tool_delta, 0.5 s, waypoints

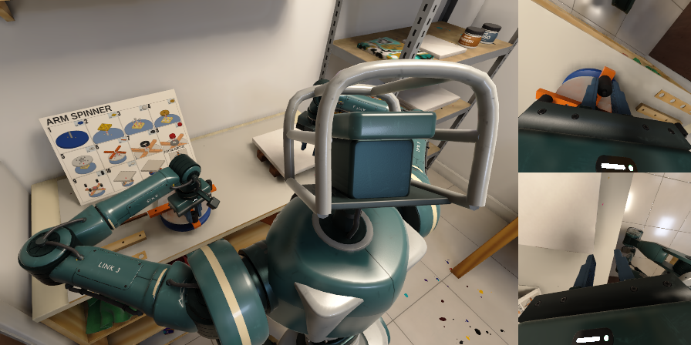R 202 582 698, 0 100 -1, 79 0 -61, 34. L -164 682 481, -2 100 5, -70 2 -71, 23. Base. Camera 771, 4 71 70, 100 -5 0

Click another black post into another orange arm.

R500499500500500500500 L498501492499505500492 B500500500
